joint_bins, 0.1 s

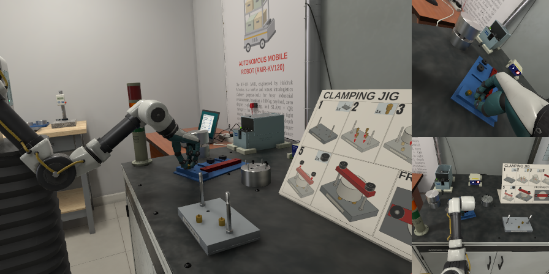R joints 27 7 99 15 -84 -14, 568 -249 18, 7 -3 -100, 96 27 6, 3, tips 15 38 124, 24 53 124, 7 58 125, -10 41 58, -21 40 53. Torso joints 362. Base. Camera 221 -1089 282, 44 88 -19, 89 -46 -6

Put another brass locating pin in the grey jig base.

129 129 130 129 125 129 0 128 129 127 128 128 128 128 128 128 128 128 128 128 128 128 128 128 128 128
